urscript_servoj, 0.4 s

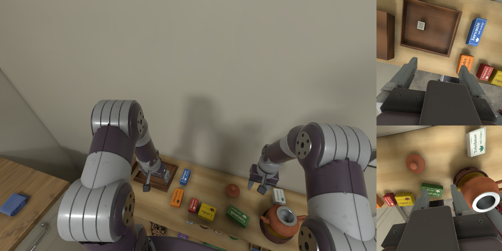R joints -6 31 23 98 -2 29 8, 443 -151 169, -2 -2 -100, 0 -100 2, 50. L joints 16 11 48 106 -24 2 8, 385 281 149, 21 7 -97, -1 -100 -7, 94. Torso joints 842. Base. Camera 22 24 872, 69 21 -69, 29 -96 0
servoj([-0.1078, 0.5365, 0.4052, 1.7154, -0.0311, 0.5002, 0.1366]) # right
rq_move(119) # right
servoj([0.2705, 0.1972, 0.8403, 1.8537, -0.4176, 0.0268, 0.1325]) # left
rq_move(0) # left
set_torso([0.842])
set_base([0.000, 0.000, 0.0000])

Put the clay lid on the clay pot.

servoj([-0.2438, 0.7796, 0.3689, 1.4749, -0.0110, 0.5281, 0.2543]) # right
servoj([0.2704, 0.1985, 0.8380, 1.8561, -0.4171, 0.0254, 0.1320]) # left
set_base([0.000, 0.000, 0.0003])
